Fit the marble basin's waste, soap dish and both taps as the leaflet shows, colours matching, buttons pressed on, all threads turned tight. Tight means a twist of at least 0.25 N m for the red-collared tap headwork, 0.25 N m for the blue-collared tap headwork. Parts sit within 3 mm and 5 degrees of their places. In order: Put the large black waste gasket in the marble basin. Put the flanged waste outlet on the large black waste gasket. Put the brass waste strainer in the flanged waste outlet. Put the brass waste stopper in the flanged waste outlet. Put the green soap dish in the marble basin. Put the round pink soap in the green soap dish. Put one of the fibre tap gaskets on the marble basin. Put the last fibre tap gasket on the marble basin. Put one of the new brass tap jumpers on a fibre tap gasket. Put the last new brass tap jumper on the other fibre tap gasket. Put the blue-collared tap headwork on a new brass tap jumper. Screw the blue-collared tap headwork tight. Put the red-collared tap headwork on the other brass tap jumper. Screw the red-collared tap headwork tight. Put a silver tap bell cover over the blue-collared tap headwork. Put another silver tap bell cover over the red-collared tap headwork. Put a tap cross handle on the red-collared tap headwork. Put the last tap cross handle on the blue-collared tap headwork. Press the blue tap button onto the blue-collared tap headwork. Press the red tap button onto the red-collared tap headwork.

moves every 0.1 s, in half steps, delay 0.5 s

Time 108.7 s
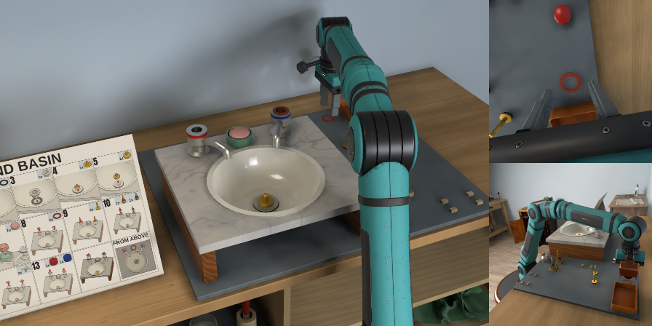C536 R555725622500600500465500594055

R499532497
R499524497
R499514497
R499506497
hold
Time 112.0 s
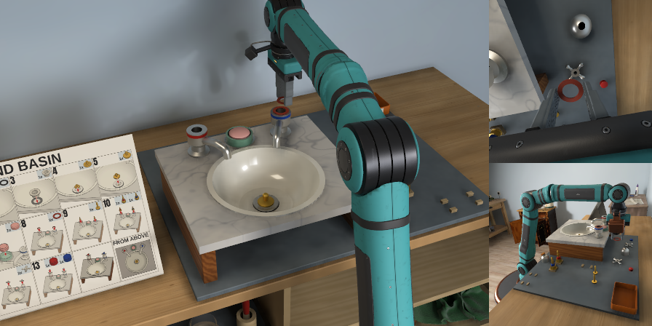C536 R517696587501600500465500594038

R404456408
R403462406
R401468405
R403474406
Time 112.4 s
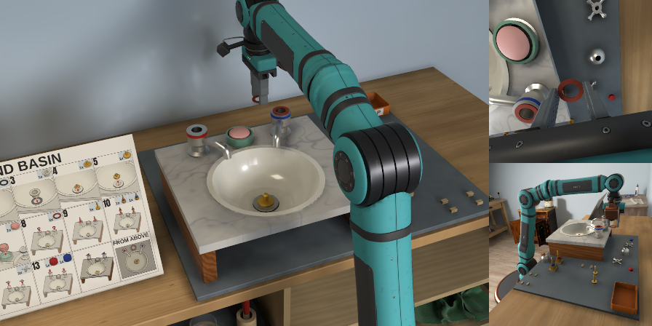C536 R501687572501600500465500594038

R408492410
R417512419
R443536442
R468550466
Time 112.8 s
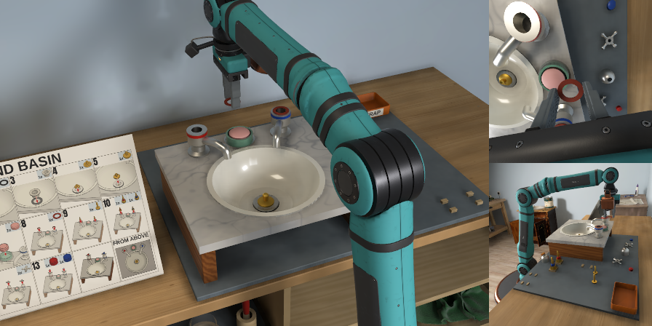C536 R484680556501600500465500594038

R490540488
R500522496
R503504499
hold
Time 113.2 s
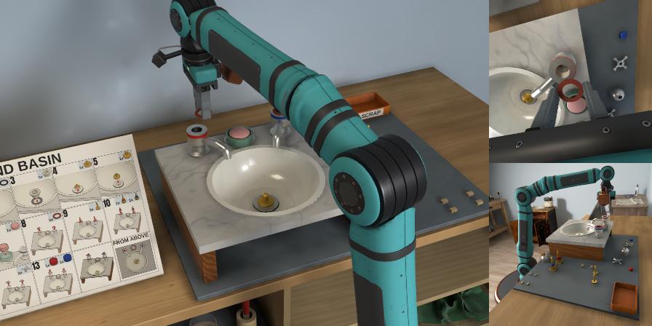C536 R470680543501600500465500594038

hold
hold
hold
R506496500
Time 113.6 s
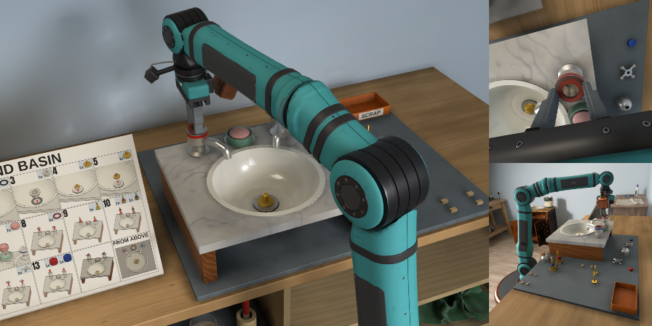C536 R468687541500600500465500594038

hold
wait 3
R501500496
R501502496
hold
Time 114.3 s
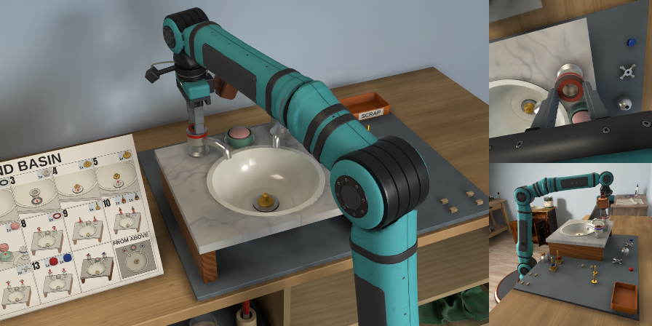C536 R468687541500600500465500594038

R503502499
hold
R503502499
hold
hold
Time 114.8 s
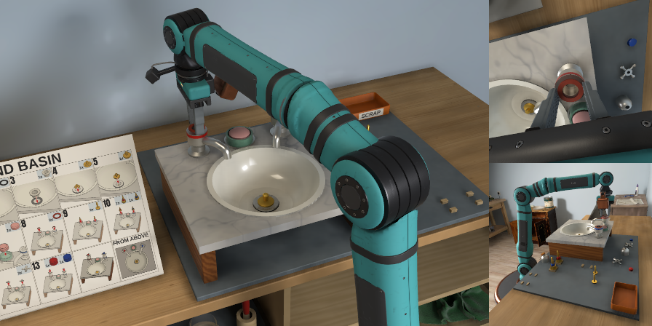C536 R468687541500600500465500594038

hold
R503498499500500500510
hold
hold
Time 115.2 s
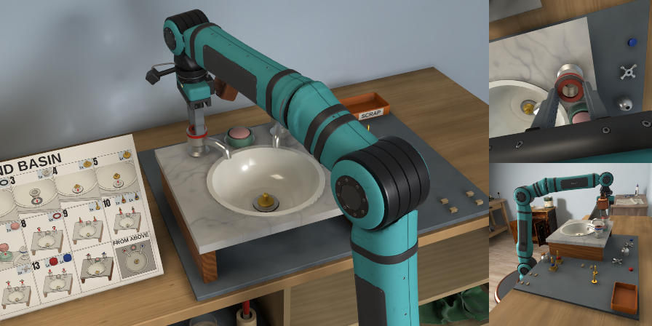C536 R468688541500600500465500594038

hold
R503494499
R510474502
R525452507500500500480
R556442521
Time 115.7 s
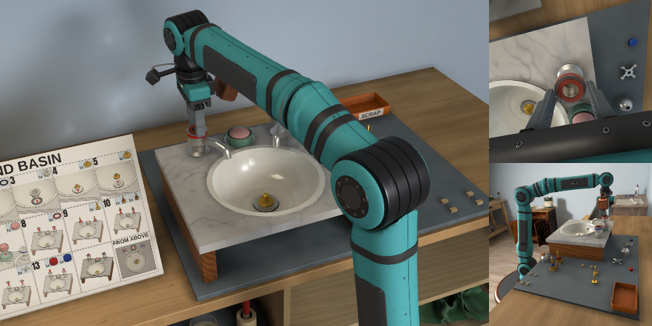C536 R468688541500600500465500594048

R585450534
R608466548
R619478552
R621490552
R624498551
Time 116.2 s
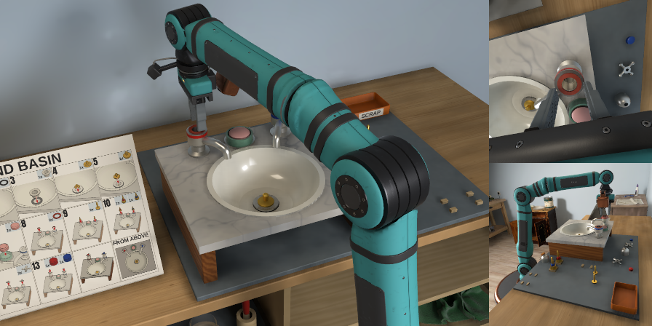C536 R470683542500600500465500594030

R622508551
R622514551
R622520551
R621526548
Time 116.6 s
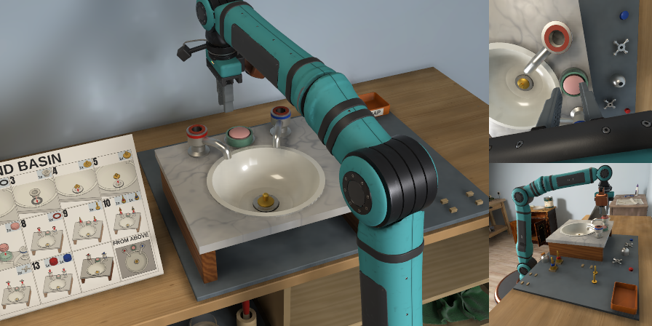C536 R490678551500600499465501593028

R619532547
R616538548
R615544548
R612550549
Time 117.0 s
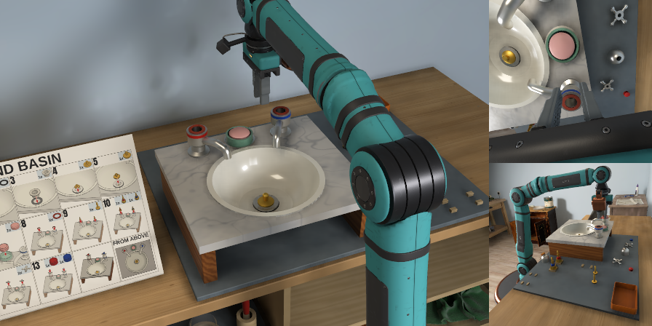C536 R508679559500600499465500593028

R608556547
R604562548
R600570547
R594574544
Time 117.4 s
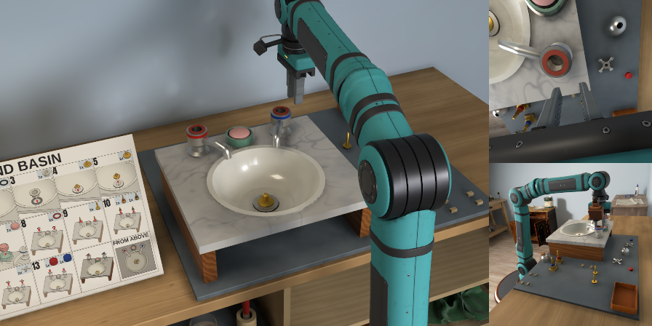C536 R528685567500600499464500593028

R586580539
R573586534
R549580523
R525566512
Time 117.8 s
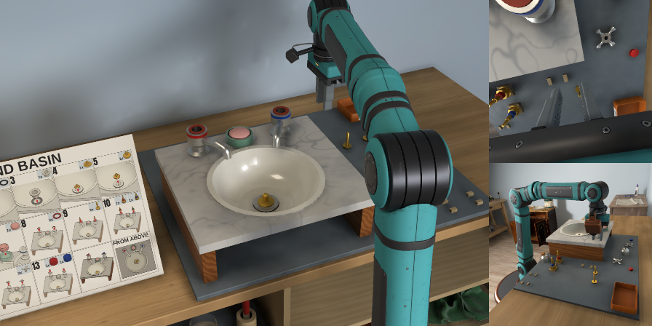C536 R549697577500600499465501593028

R508542501
hold
hold
hold
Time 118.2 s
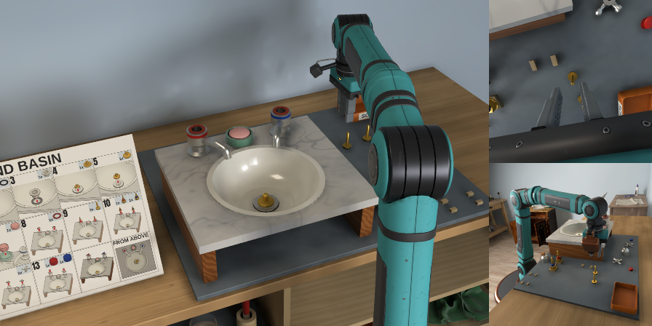C536 R561710583500600499465500594028

hold
hold
hold
R496498499
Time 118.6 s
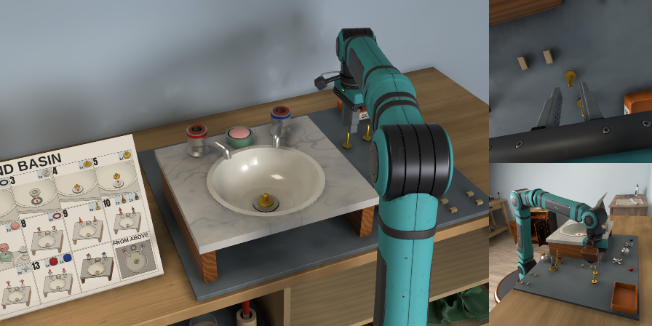C536 R564717584500600500465500594028

hold
hold
R499496497
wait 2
R499508497
R499520497502500501500
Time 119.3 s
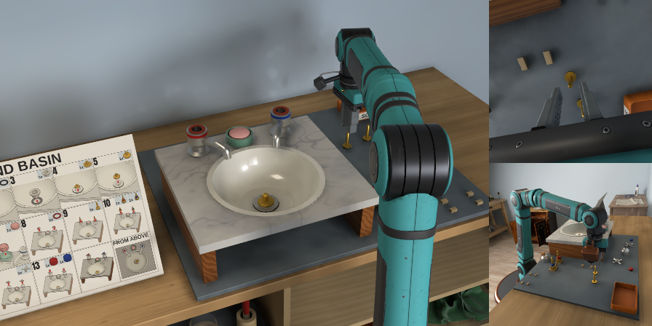C536 R563717584500600500465500594028

R499530497
R499530497
R499524497
R499514497
hold
R499500497
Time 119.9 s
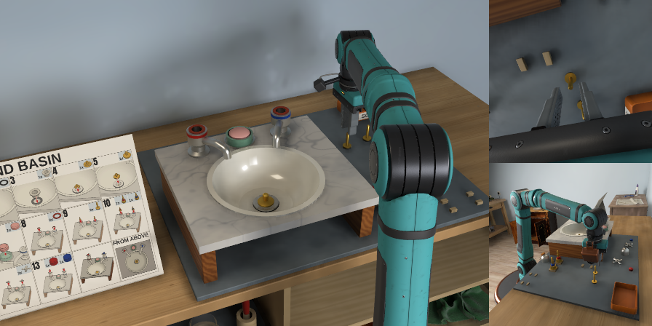C536 R563719584500600500465500594028

hold
R499498497500500500472
hold
hold
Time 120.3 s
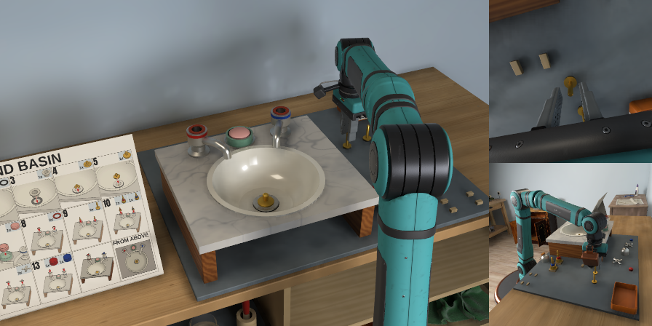C536 R563723584500600500465500594028

hold
hold
hold
R499478497
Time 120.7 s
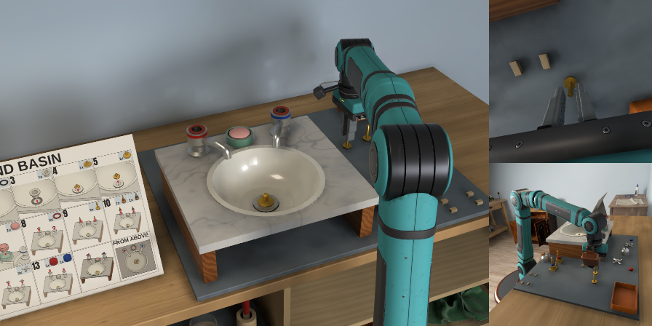C536 R563724584500600500465500594008

R495454496
R481426488
R465406480
R447398469
R436394465
R429398460
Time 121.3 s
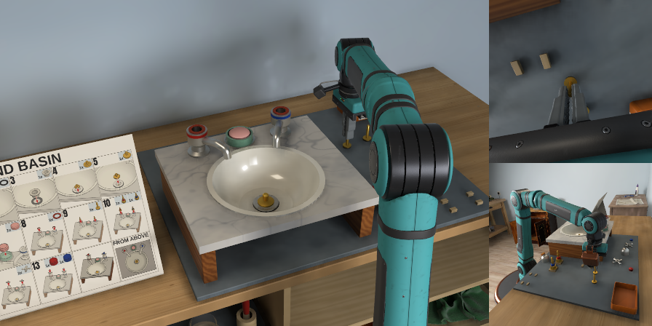C536 R563722584500600500465500594007

R428400460
R428402460
R426402457
R425402456
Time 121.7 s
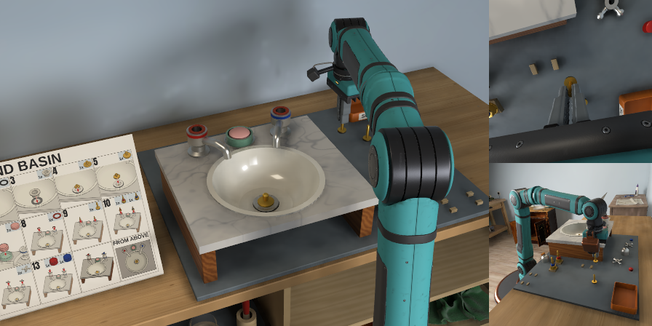C536 R555705580500600501465499594007

R421406455
R414416455
R411428451
R410458451
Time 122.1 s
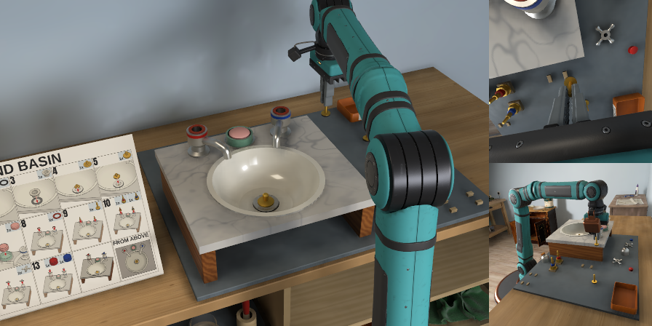C536 R545690574500600501465499594007

R415488453
R438522466
R467540481
R490536492
